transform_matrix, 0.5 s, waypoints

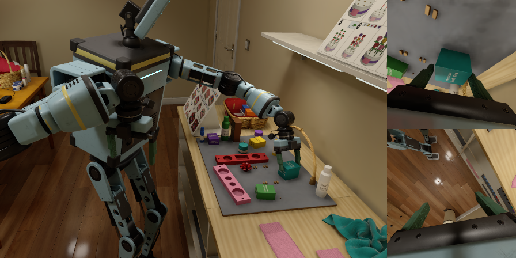R 297 -364 1140, 0 0 -100, 99 17 0, 110. L 676 234 881, 31 -28 -91, 66 75 -1, 81. Base. Camera 746 -923 1576, -38 81 -44, 90 44 3
right matrix: -0.166 0.986 0.001 0.297 0.986 0.166 0.002 -0.364 0.001 0.001 -1.000 1.140; gripper: 0.110
left matrix: -0.681 0.661 0.315 0.676 0.596 0.750 -0.285 0.234 -0.424 -0.006 -0.906 0.881; gripper: 0.081
base: 0.000 0.000 0.000

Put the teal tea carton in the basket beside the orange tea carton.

right matrix: -0.166 0.986 0.001 0.297 0.986 0.166 0.002 -0.364 0.002 0.001 -1.000 1.140
left matrix: -0.682 0.660 0.314 0.676 0.596 0.751 -0.284 0.234 -0.424 -0.006 -0.906 0.886; gripper: 0.066
